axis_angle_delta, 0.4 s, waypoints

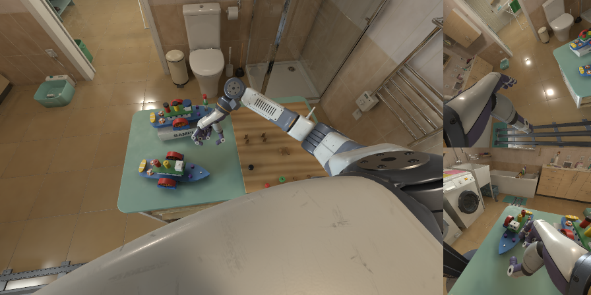R 432 -112 153, -52 18 -84, 31 95 1, 29, tips 16 16 110, 16 77 109, 6 44 74, -10 40 65, -21 39 59. L 338 506 532, 0 0 -100, -100 0 0, 96, tips 15 12 123, 21 -106 124, 4 -106 125, -13 -107 122, -28 -104 102. Base. Head -23 60. Camera 111 -26 707, 46 -19 -87, -39 -92 0

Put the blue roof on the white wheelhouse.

right position: -3.3 -15.3 0.0; rotation: -0.35 -0.87 -0.34 10.8; gripper: 2.9; thumb: 0.0 0.0 -0.3; index: 0.0 0.1 -0.2; middle: 0.0 0.0 0.0; ring: 0.0 0.0 0.0; little: 0.0 0.0 0.0
left position: 0.0 0.0 0.0; rotation: 0.92 0.38 -0.04 0.1
base: 0.0 0.0 0.0
head: 0.1 0.0
